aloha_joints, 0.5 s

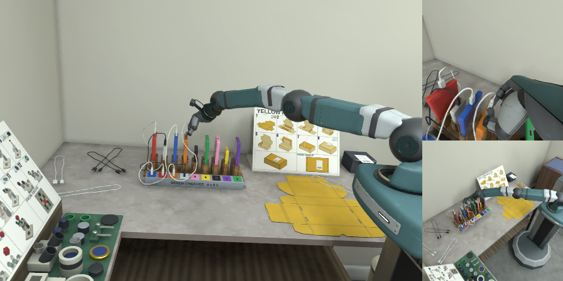R joints 53 85 24 30 45, 585 -648 178, 47 9 -88, 3 -100 -8, 2, tips 17 34 107, 18 56 109, 6 45 62. Torso joints 767. Base. Camera 616 741 707, -9 -93 -37, -99 6 10
[0.931, 1.484, 0.412, 0.525, 0.790, 0.02, 0.017, 0.034, 0.107, 0.018, 0.056, 0.109, 0.006, 0.045, 0.062, 0.767, 0.000, 0.000, 0.000]

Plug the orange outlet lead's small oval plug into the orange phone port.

[0.950, 1.282, 0.876, 0.134, 0.777, 0.00, 0.020, 0.051, 0.097, 0.022, 0.039, 0.097, 0.006, 0.046, 0.061, 0.767, 0.000, 0.000, 0.000]
